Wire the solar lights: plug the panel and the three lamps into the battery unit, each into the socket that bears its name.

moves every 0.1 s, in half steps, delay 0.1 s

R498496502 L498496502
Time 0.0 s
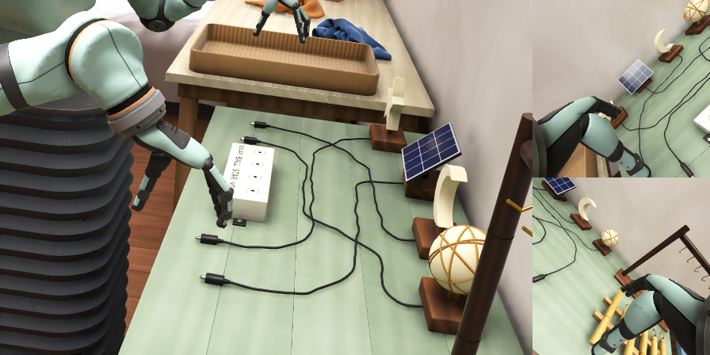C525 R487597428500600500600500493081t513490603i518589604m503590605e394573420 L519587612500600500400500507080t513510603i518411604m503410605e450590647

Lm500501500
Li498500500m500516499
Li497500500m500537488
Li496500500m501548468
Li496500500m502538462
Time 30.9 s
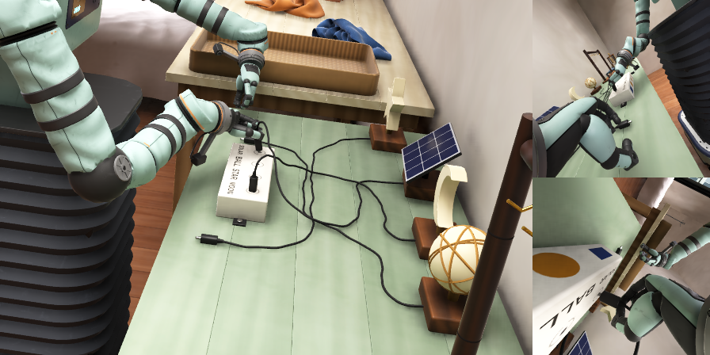C525 R516630577594532510489502599000t514536589i516544589m506538553e452614481 L502638632483593468470526592017t513481591i514440591m505463562e439577669

R503498494t504517488i504483488
R505500497t504518487
Ri504482487
hold
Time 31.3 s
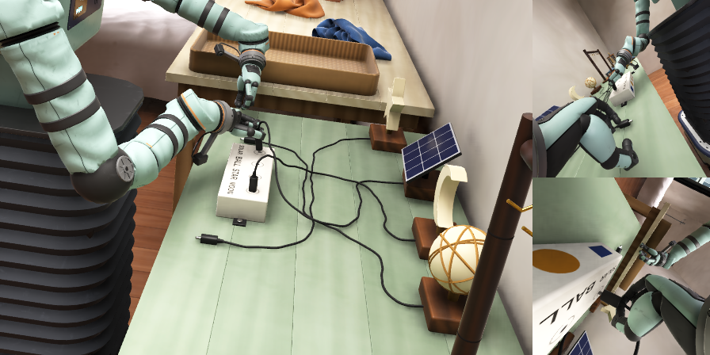C525 R517630576594532510489502599000t514535589i516543590m506538553e453614481 L503638632483593468470526592017t513481591i514440591m505463562e439577669

hold
Rt504519486
R501504496498500500500t505520485i505481485
R499508494
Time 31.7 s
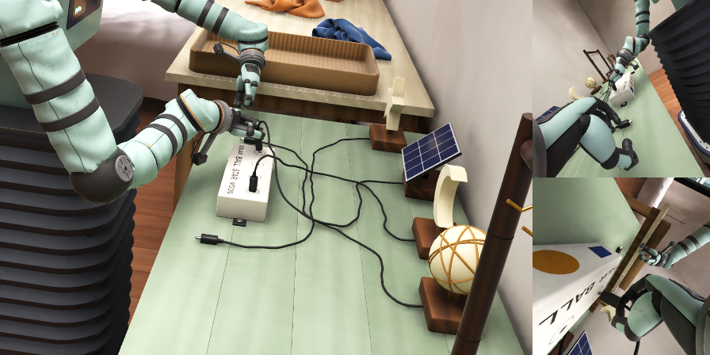C525 R517630576594532510489502599000t514535589i516543590m506538553e453614481 L503638632483593468470526592017t513481591i514440591m505463562e439577669

R499514496t505521484i505481484
R501518496
R501520496
R503524494
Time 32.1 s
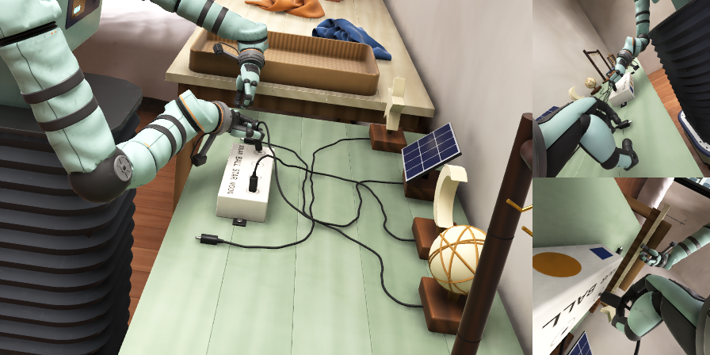C525 R516631577594531510489502599000t514536590i516543591m506538553e453614481 L502638632483593468470526592017t513481591i514440591m505463562e439577669

R503528492
R503532492i505480484
R506536491
R505498497500500500500
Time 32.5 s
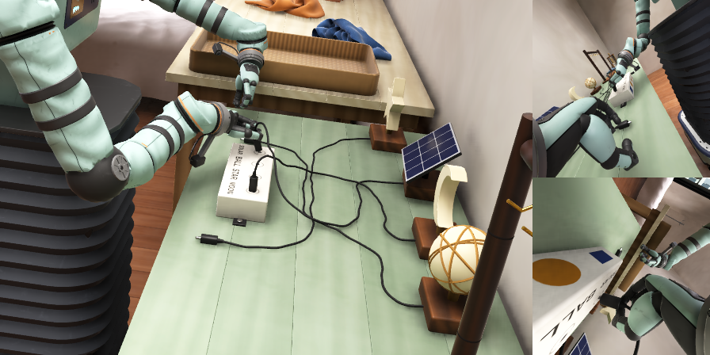C525 R516633577594532510489502599000t513536590i516543591m505538551e452614482 L502638632484593468470526592017t513481591i514440591m505463562e439577669

R504486503t506521483i505480483
Ri505480482
Rt506522482
R496498497
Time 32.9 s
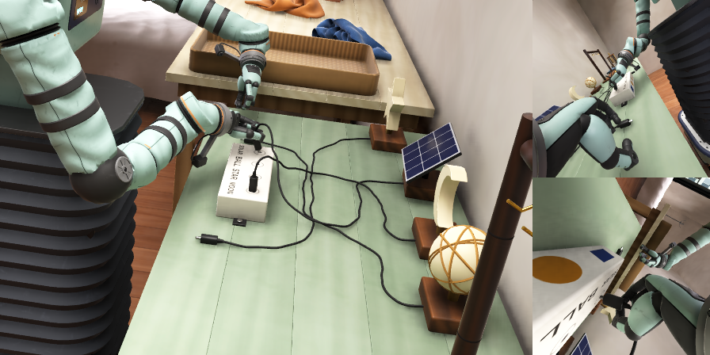C525 R517631577594532510489501599000t513536590i516542591m505538551e452614482 L503638632483593468470526592017t513481591i514440591m505463562e439577669

hold
hold
R502500498
R505500497
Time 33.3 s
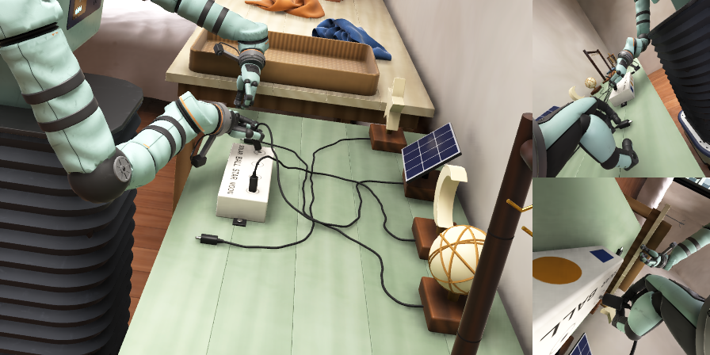C525 R517631577594531510489502599000t513536590i516543591m505538552e452614482 L503638632483593468470526592017t513481591i514440591m505463562e439577669

R507500497
R507500495
R505500497
hold
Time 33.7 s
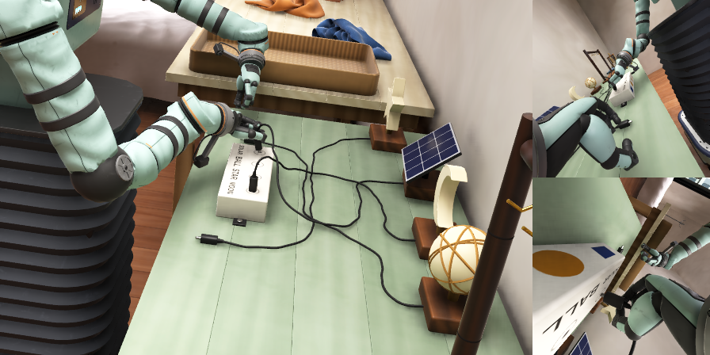C525 R518631577594531510489501599000t513536590i516543591m505538552e453614482 L503638632483593468470526592017t513481591i514440591m505463562e439577669

hold
hold
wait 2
R505500497
R509502495
